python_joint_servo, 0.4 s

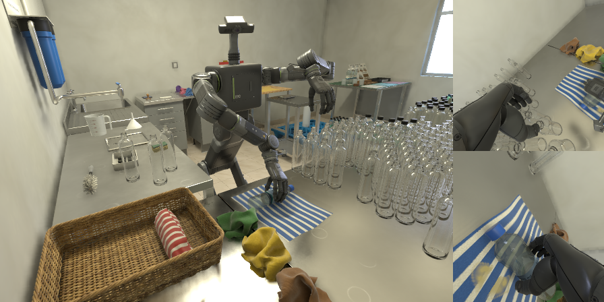R joints 82 26 -124 92 34 -70 89, 502 -187 35, -1 -37 -93, 100 -2 0, 66, tips 15 5 125, 21 87 126, 4 86 125, -13 87 122, -27 89 109. L joints 95 30 -78 103 65 -84 59, 504 53 363, 0 0 -100, -97 22 0, 46, tips 15 -16 125, 21 -77 125, 4 -78 126, -13 -78 122, -28 -80 109. Torso joints 361. Base. Camera 1121 -832 604, -77 52 -38, 57 82 -4
right.servo_j([1.424, 0.446, -2.156, 1.613, 0.594, -1.225, 1.552])
right.gripper.move(0.066)
right.move_thumb(0.015, 0.005, 0.125)
right.move_index(0.021, 0.087, 0.126)
right.move_middle(0.004, 0.086, 0.125)
right.move_ring(-0.013, 0.087, 0.122)
right.move_little(-0.027, 0.089, 0.109)
left.servo_j([1.651, 0.520, -1.359, 1.795, 1.131, -1.470, 1.033])
left.gripper.move(0.046)
left.move_thumb(0.015, -0.016, 0.125)
left.move_index(0.021, -0.077, 0.125)
left.move_middle(0.004, -0.078, 0.126)
left.move_ring(-0.013, -0.078, 0.122)
left.move_little(-0.028, -0.080, 0.109)
torso.move(0.361)
base.move(0.000, 0.000, 0.000)

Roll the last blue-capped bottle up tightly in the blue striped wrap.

right.servo_j([1.434, 0.452, -2.152, 1.624, 0.600, -1.232, 1.547])
right.gripper.move(0.078)
right.move_thumb(0.015, 0.000, 0.125)
right.move_index(0.021, 0.094, 0.126)
right.move_middle(0.004, 0.094, 0.126)
right.move_ring(-0.013, 0.094, 0.122)
right.move_little(-0.027, 0.095, 0.107)
left.move_thumb(0.015, -0.017, 0.124)
left.move_middle(0.004, -0.077, 0.126)
left.move_ring(-0.013, -0.079, 0.122)
